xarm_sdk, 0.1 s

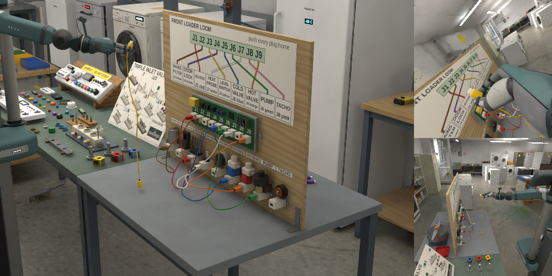R 362 492 543, -5 97 -23, 100 4 -5, 5, tips 15 32 124, 16 60 125, 7 45 63. Base. Camera 2431 -574 995, -78 53 -33, 57 82 -1
arm.set_servo_cartesian([361.8, 492.5, 542.9, -168.9, -76.4, 81.5])
arm.set_gripper_position(43)
arm.move_thumb(14.9, 32.2, 124.1)
arm.move_index(15.6, 59.5, 125.3)
arm.move_middle(6.5, 44.6, 63.1)
base.move(0.0, 0.0, 0.0)

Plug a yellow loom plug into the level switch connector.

arm.set_servo_cartesian([361.9, 491.9, 543.2, -169.0, -76.4, 81.5])
arm.set_gripper_position(0)
arm.move_thumb(16.9, 47.2, 119.2)
arm.move_index(18.5, 44.1, 119.6)
arm.move_middle(6.5, 44.7, 63.1)
